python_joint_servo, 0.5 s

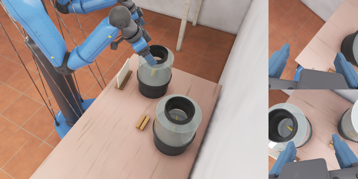R joints -16 7 131 10 -109 -13, 479 -59 1160, 41 30 -86, 58 -82 -1, 76. L joints 12 -30 139 -4 -79 8, 343 288 1037, 47 17 -87, 34 -94 0, 94. Torso joints 831. Base. Camera 634 -689 1728, -21 60 -77, 94 33 0
right.servo_j([-0.286, 0.123, 2.294, 0.180, -1.906, -0.224])
right.gripper.move(0.076)
left.servo_j([0.215, -0.529, 2.428, -0.067, -1.380, 0.132])
left.gripper.move(0.094)
torso.move(0.831)
base.move(0.000, 0.000, 0.000)

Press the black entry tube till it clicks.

right.servo_j([-0.117, 0.085, 2.373, 0.290, -1.911, -0.315])
left.servo_j([0.218, -0.529, 2.427, -0.065, -1.379, 0.130])
